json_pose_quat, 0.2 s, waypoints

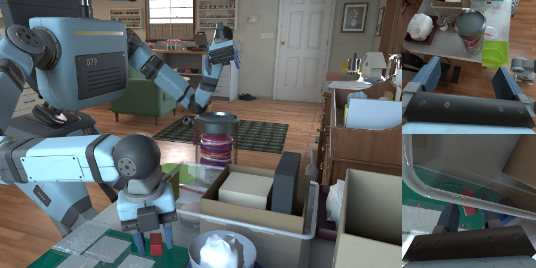R 647 -573 77, 8 14 -99, 86 50 14, 40. L 560 99 331, 23 -79 -57, -96 -9 -26, 94. Camera 910 -1036 443, -34 89 -29, 93 36 1
{"right": {"position": [0.647, -0.573, 0.077], "rotation": [0.002, -0.496, -0.865, -0.082], "gripper": 0.040}, "left": {"position": [0.560, 0.099, 0.331], "rotation": [0.216, 0.616, -0.637, 0.410], "gripper": 0.094}}

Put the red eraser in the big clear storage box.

{"right": {"gripper": 0.000}}
